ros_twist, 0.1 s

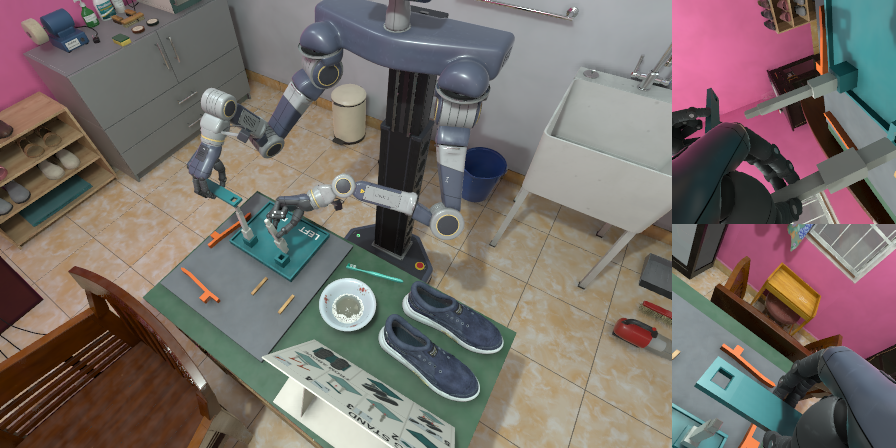R 524 -290 282, 0 0 -100, 100 -4 0, 27, tips 15 25 124, 23 67 125, 6 67 125, -10 43 56, -22 42 51. L 508 -108 189, 93 -3 -37, 4 100 0, 9, tips 15 -33 124, 23 -57 126, 6 -58 125, -10 -43 56, -22 -42 51. Base. Camera 908 411 1039, -48 -36 -80, -55 84 -5

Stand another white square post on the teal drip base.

right_twist: {linear: {x: 0.000, y: 0.000, z: 0.000}, angular: {x: 0.00, y: 0.00, z: 0.00}}
right_gripper: {position: 0.012}
right_thumb: {thumb_x: 0.000, thumb_y: 0.000, thumb_z: 0.000}
right_index: {index_x: 0.000, index_y: 0.000, index_z: 0.000}
right_middle: {middle_x: 0.000, middle_y: 0.000, middle_z: 0.000}
right_ring: {ring_x: 0.000, ring_y: 0.000, ring_z: 0.000}
right_little: {little_x: 0.000, little_y: 0.000, little_z: 0.000}
left_twist: {linear: {x: -0.010, y: -0.016, z: -0.030}, angular: {x: 0.01, y: -0.46, z: -0.01}}
left_gripper: {position: 0.000}
left_thumb: {thumb_x: 0.000, thumb_y: 0.000, thumb_z: 0.000}
left_index: {index_x: 0.000, index_y: 0.000, index_z: 0.000}
left_middle: {middle_x: 0.000, middle_y: 0.000, middle_z: 0.000}
left_ring: {ring_x: 0.000, ring_y: 0.000, ring_z: 0.000}
left_little: {little_x: 0.000, little_y: 0.000, little_z: 0.000}
cmd_vel: {linear: {x: 0.000, y: 0.000}, angular: {z: 0.00}}
